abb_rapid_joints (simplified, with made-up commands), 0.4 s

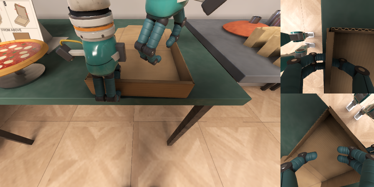R joints 93 41 -81 111 74 -85 -46, 427 -55 93, 19 -7 -98, -71 68 -19, 45, tips 0 -32 129, 12 30 131, -12 31 131. L joints 68 40 -67 113 -113 91 81, 362 69 10, -1 -1 -100, 100 -6 -1, 4, tips 0 12 129, 12 -9 130, -12 -9 129. Torso joints 471. Base. Head 0 50. Camera 185 0 217, 64 0 -77, 0 -100 0
T_ROB_R: MoveAbsJ [92.5,41.4,-81.0,111.2,74.1,-85.0,-45.9], v10, fine, tool0;
T_ROB_R: g_MoveTo 45.3;
T_ROB_R: Set_thumb [0.0,-31.8,129.3];
T_ROB_R: Set_index [11.5,30.5,130.6];
T_ROB_R: Set_middle [-11.5,30.7,130.6];
T_ROB_L: MoveAbsJ [67.7,39.7,-67.4,113.4,-113.3,91.4,80.7], v10, fine, tool0;
T_ROB_L: g_MoveTo 4.0;
T_ROB_L: Set_thumb [0.0,12.2,129.2];
T_ROB_L: Set_index [11.5,-9.0,129.5];
T_ROB_L: Set_middle [-11.5,-8.9,129.4];
Set_torso [471.2];
Set_base [0.0,0.0,0.0];
Set_head [0.0,49.9];

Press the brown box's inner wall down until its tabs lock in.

T_ROB_R: MoveAbsJ [90.6,41.8,-78.4,109.2,77.4,-86.4,-32.2], v30, fine, tool0;
T_ROB_R: g_MoveTo 45.4;
T_ROB_R: Set_thumb [0.0,-31.7,129.3];
T_ROB_R: Set_index [11.5,30.2,130.5];
T_ROB_R: Set_middle [-11.5,30.9,131.1];
T_ROB_L: MoveAbsJ [67.7,39.7,-67.5,113.5,-113.5,91.3,80.8], v10, fine, tool0;
T_ROB_L: g_MoveTo 0.3;
T_ROB_L: Set_thumb [0.0,-1.0,119.8];
T_ROB_L: Set_index [11.5,0.9,124.4];
T_ROB_L: Set_middle [-11.5,-0.1,125.2];
Set_base [0.0,-0.1,0.0];
